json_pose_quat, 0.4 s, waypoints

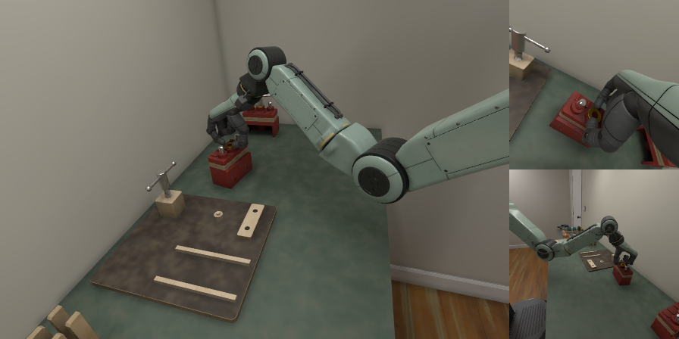R 726 -303 924, 2 0 -100, 97 -23 2, 13, tips 23 34 129, 23 78 131, 8 54 76, -13 51 67. Base. Camera 398 342 1302, 31 -78 -54, -94 -32 -9
{"arm": {"position": [0.726, -0.303, 0.924], "rotation": [0.007, 0.784, 0.621, 0.006], "gripper": 0.013, "thumb": [0.023, 0.034, 0.129], "index": [0.023, 0.078, 0.131], "middle": [0.008, 0.054, 0.076], "ring": [-0.013, 0.051, 0.067]}, "base": [0.000, 0.000, 0.000]}

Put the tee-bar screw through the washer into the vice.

{"arm": {"position": [0.726, -0.303, 0.961], "gripper": 0.022, "thumb": [0.023, 0.027, 0.129], "index": [0.022, 0.085, 0.131], "middle": [0.007, 0.053, 0.087], "ring": [-0.013, 0.049, 0.078]}}
